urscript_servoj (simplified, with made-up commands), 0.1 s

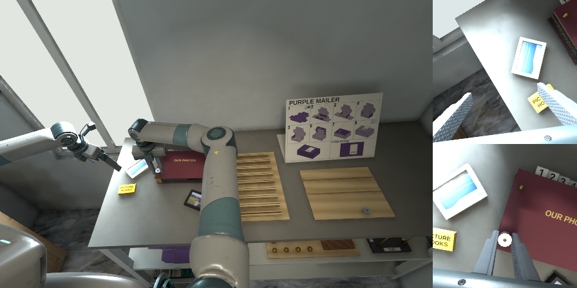R joints 85 7 -98 74 87 -80 62, 657 38 61, 0 0 -100, 11 -99 0, 25. L joints 91 47 -101 101 81 -68 -148, 671 262 112, 23 -10 -97, -39 -92 0, 128. Torso joints 731. Base. Camera 32 -274 907, 67 4 -74, -2 -100 -6
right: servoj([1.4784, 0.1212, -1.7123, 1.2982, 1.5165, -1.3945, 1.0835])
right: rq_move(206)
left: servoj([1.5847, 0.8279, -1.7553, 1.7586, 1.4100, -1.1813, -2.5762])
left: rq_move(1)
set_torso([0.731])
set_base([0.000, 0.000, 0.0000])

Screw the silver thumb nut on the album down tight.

right: servoj([1.4833, 0.1178, -1.7189, 1.2942, 1.5238, -1.3921, 1.2531])
right: rq_move(255)
left: servoj([1.5862, 0.8281, -1.7547, 1.7594, 1.4110, -1.1828, -2.5761])
left: rq_move(0)
set_base([0.000, 0.000, 0.0004])
